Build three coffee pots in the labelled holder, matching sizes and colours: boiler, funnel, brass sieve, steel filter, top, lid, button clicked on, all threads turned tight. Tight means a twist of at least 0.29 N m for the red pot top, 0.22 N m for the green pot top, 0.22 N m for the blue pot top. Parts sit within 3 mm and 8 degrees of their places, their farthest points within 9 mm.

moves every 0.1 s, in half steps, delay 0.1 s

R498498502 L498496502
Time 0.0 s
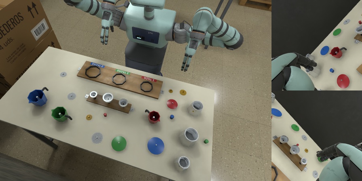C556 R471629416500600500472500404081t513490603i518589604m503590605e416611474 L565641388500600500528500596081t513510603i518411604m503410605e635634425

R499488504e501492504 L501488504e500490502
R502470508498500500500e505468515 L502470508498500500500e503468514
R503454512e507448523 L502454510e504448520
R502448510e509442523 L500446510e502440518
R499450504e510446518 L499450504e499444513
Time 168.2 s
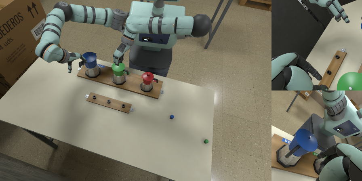C556 R430659391500600500571500571064t513490603i514588604m504543583e413616445 L484655396499600500559500581006t512474605i513448605m506463562e571598401

Rm500499493
hold
R504498502t500508501i500497501 L504498500t501503500i500497500
R514496497500504500500t500513501i500492501m500500499 L512496495500498500500t501507500i500492500
R528496493500508500500t500516501i500489501 L525496487500496500500t500507500i500493500
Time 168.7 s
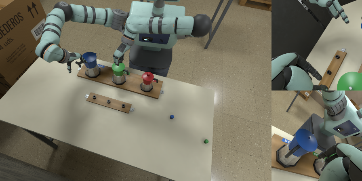C556 R430659391500600500571500571056t513494604i513587604m505537563e413616444 L484655396499600500559500581008t513475605i513447605m506463562e572598400

R549498486500512500500t500514500i500488500 L545500470500492500500
R571500477500518500500t500514500i500488500 L566506455500488500500
R593502468500524500500t500513500i500487500 L583512442500484500500
R606504463500528500500t500507500i500487500 L595516433500482500500
R610508463498530500500t500504500i500495500 L599522429500482500500
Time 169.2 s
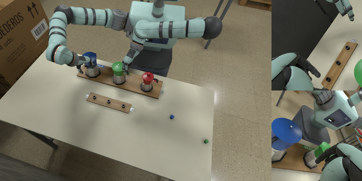C556 R445660386500600500580500560028t513513604i513570605m505537562e414618440 L497657386499600500551500586017t513481605i513441605m506463562e584598397

R610512463498530498500i500495500e524508457 L599526429500480498500
R610518463498532498500t500498500i500499500 L599530431500480498500
R610522463498532498500t500499500i500498500m500500499 L599532431500480498500
R612526461498530498500t500501500i500498500m500499500 L599534429500480498500
R612530461498530498500t500501500i500499500 L599534429498482500500
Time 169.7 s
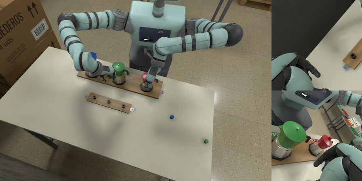C556 R475665375499600500594501535022t513515604i513562605m505537562e421621428 L525665366499600501535500594017t513481605i513441605m506463562e606604395

R610534461498530498500m500500499 L599536429498482500500
R610534461498530500500t500501500i500499500m500501500 L599536429500480498500
R610536461498532500500 L599536429500480498500
R610538463498532498500m500500501 L599538431498480500500
R610538461498530498500t500501500 L597536431498482500500
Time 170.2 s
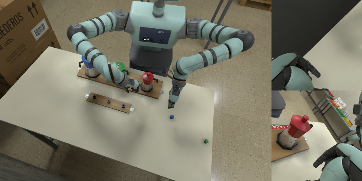C556 R505675363499600501600501507020t513517604i513561605m505537562e434626413 L552676346500600501517499598017t513481605i513441605m506463562e624612396

R610538461498530498500t500500501 L597536429500482498500
R608536461496530500500t500501500e590512458 L597534429498480498500
R608536461496530500500e598510463 L597532429498480500500
R608534463496530500500 L597530431498482500500
R604530463498530500500 L591528434498482500500
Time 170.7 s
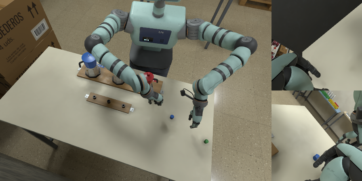C556 R535686352499600501598501479018t513518605i513561605m505537562e457629401 L579687326499600501499499600017t513481605i513441605m506463562e632621398

R589528468498526498500 L579524442498484500500
R571524475496520498500 L562520453498486498500
R547518484496514500500 L539514468498490498500
R526510491496510500500 L519506483
R510504498 L508500496
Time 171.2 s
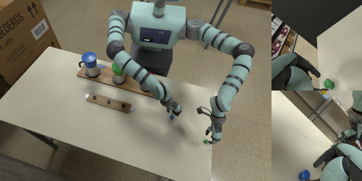C556 R558693344500600501591501459018t513518604i513561605m505537562e481634398 L599694311499600500486500599017t513481605i513441605m506463562e633628396

hold
L496496502
hold
hold
hold
L496494504
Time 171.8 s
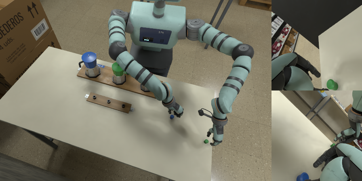C556 R559694343500600500590500457018t513518604i513561605m505537562e483635398 L600695310500600500485500599017t513481605i513441605m506463562e633629396

R494496504 L494494504
L494496504
hold
hold
hold
R498506502 L498506502
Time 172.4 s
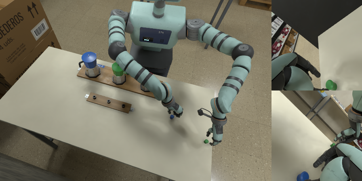C556 R559694343500600500590500457018t513518604i513561605m505537562e482635398 L600695310500600500485500599017t513481605i513441605m506463562e633629396

R498518502 L496516502502498500500
R498524502 L494522500
R496524500500500498500t500502500i500498500 L496524500500500498500t500496500i500503500
R496518502t500505500i500496500 L498518502t500494500i500505500
R498510504i500496500 L498510504
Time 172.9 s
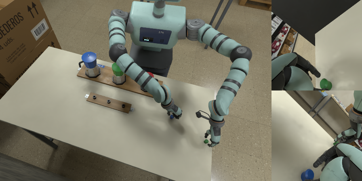C556 R559700342500600500590500457018t513518604i513560605m505537562e483638397 L599700309500600501485499599016t513481605i513441605m506463562e631631394

Rt500504500i500495500 Lt500495500i500505500
Rt500504500i500495500 Lt500496500i500505500
Rt500504500i500495500 Lt500496500i500505500
Ri500495500 Lt500499499i500502499
Rt500500499i500499500 Lm500501499
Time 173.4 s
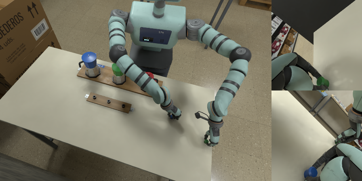C556 R559701343500600500590500457009t513524605i513555606m505537562e483639397 L599702309500600500485500599007t513475605i513447606m506463562e631632394

R498494504m500500499 L498494502t500499499
R496480504i500500499 L496478504
R490462508t500501500 L492462508500502500500m500500499
R477450517500498500500t500502500i500498499m500500499 L477454521500508500500
R459446528500496500500 L460452536500512500500
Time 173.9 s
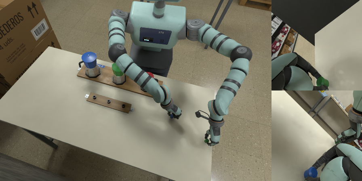C556 R558698343500600500590500457010t513523604i513554605m505537562e481637397 L599698310500600500485500599007t513475604i513447605m506464561e632630395

R438440541500494500500 L440452551500516500500i500501500
R420440552502492500500 L423454564500522500500
R409440560502492500500 L409456572500526500500
R403440563500492502500 L406458579502528500500
R401442563502490502500 L404460579502530500500
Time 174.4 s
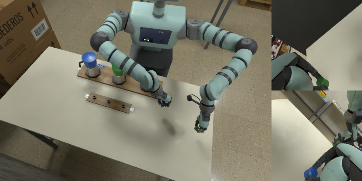C556 R538681356501600499593499463009t513523604i513554605m505537561e453620405 L579685326501600500506500600008t513475604i513447605m506463561e633620399

R401442565502490500500 L404462579502530502500
R401448565502490500500 L404462579502528502500
R401452563502490502500 L402462581500528502500e466472492
R401456563502490502500 L402464581500530500500
R403462563502490502500 L404464579502530500500
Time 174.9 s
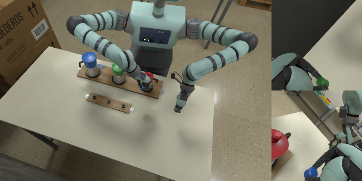C556 R514668371501600499596499470009t513523604i513554605m505537561e432615419 L555676345500600500530500595008t513475604i513447605m506463561e629614398

R403466563502490502500 L406464579502528502500
R403470563502492500500 L406468579500528502500
R403476563502492500500 L406470579500528500500
R403480563502490502500 L406470579502530500500
R403482563502490502500 L406472579502530502500
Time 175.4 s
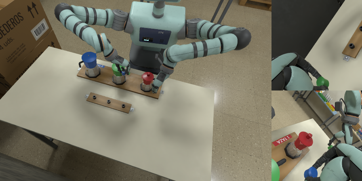C556 R487660388501600499598499478009t513523604i513554605m505537561e413616444 L529668366501600500554500584008t513475604i513447605m506463561e614607395

R405484561502490502500 L408476578500528502500
R405486563502490502500 L408476576500528502500
R405488563502490502500 L408480576500528502500
R405492563502490502500 L410484576500528502500
R407496558502492502500 L413488574500528502500
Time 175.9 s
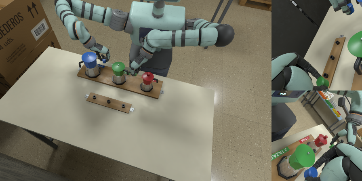C556 R460657404500600499599500487009t513523604i513554605m505537561e406620470 L502662388500600500575500566008t513475604i513447605m506463561e593603394

R418498552502492502500 L423494566500526502500
R434500543502492502500 L438498553500520502500
R455502530 L458500538500514502500
R475502519 L477504523500508502500
R490500508 L492502510
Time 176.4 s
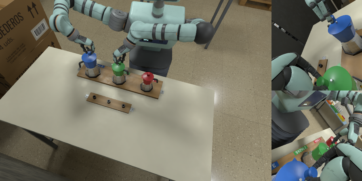C556 R440657417500600500600500493009t513523604i513554605m505537561e406622487 L482661404500600500587500549008t513475604i513447605m506463561e574604396

R498498504500498500500
R502496502500498500500
L502498502
hold
hold
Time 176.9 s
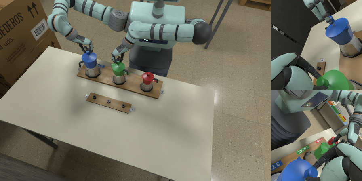C556 R438658418500600500600500494009t513523604i513554605m505537561e406622488 L481662405500600500588500548008t513475604i513447605m506463561e573604396

L504498502
R506496500 L506498500
L506498500
hold
hold
R500500502 L502498504
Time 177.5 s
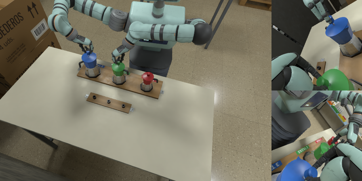C556 R439658418500600500600500494009t513523604i513554605m505537561e406622488 L482662405500600500588500548008t513475604i513447605m506463561e573604396

R500502502 L500500504
R500504502 L500504502
R502506502 L502506502
R502508502 L502508502
R502508502i500499500 L502508502t500499500
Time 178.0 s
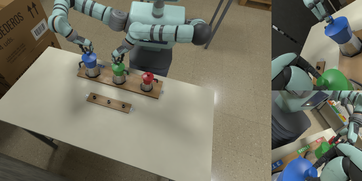C556 R438659418500600500600500494009t513523604i513554605m505537561e406622488 L481663405500600500588500548008t513475604i513447605m506463561e573605396

R502506502t500501500 L502506502i500501500
R502504502t500499500i500501500 L502504502t500501500i500499500
Rt500498500i500501500 Lt500502500i500498500
R502496502t500497500i500502500 Lt500503500i500497500
R502486502i500503500 L502488504t500503500i500497500
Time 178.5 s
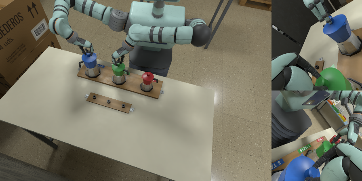C556 R438662418500600500600500494011t513523604i513555605m505537561e406622488 L481665405500600500588500548009t513476604i513446605m506463561e573606395

R504478502i500503500m500500501 L502478502t500502500i500497500m500500501
R510476502 L498476500
R516480501i500502500 L492480496
R520486501 L486486493
R522494501t500499500 L486494493
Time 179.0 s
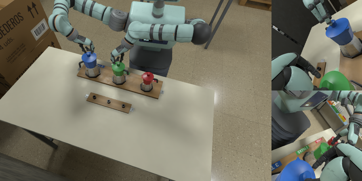C556 R440657418500600500600500494014t513520604i513558605m505537562e406622487 L480661404500600500588500548013t512479604i513442605m506463562e571604396

R518500501 L490500494
R512502501 L496504498
R506506502 L500506500
R504510502 L502510502
R502518502 L502518502
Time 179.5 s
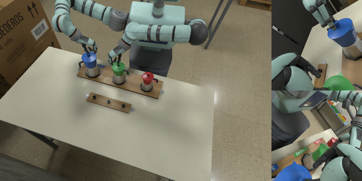C556 R443658417500600500600500494016t513520604i513559605m505537562e406621487 L477662403500600500588500548013t512479604i513442605m506463562e570605396

R500522500e496508496 L500524500
R498524498t501502501 L498526496t501502501
R496526496t502503501 L498526496
R496528496 L498526496t501504502
R494526496t503505501 Lt501505502
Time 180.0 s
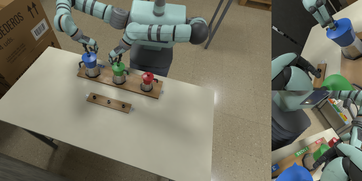C556 R444658418498600499600502494018t511517604i513559605m505537562e406622486 L478663404499600500588500548010t512476603i513442605m506463562e569606396

R494514496 L496514494t501507503
R494496496t504506501 L496500494t501508503
R496474496t504506500 L496480496
R500450502t503501500i500503500 L500458502t501509501i500497500
R506436508t500491500i500509500 L506438508t500509499i500492500
